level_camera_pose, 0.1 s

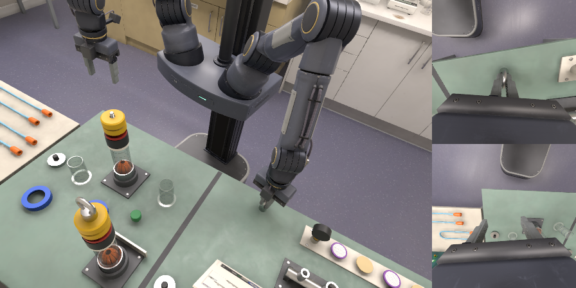R -283 520 707, 0 100 0, 93 0 -36, 74. L 245 723 418, 0 100 0, 73 0 -68, 9. Camera 762, 9 74 66, 99 -12 0
R429630427500600500593500464074 L561681354500600500573500432009

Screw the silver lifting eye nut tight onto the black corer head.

L561680354500600500573500432000
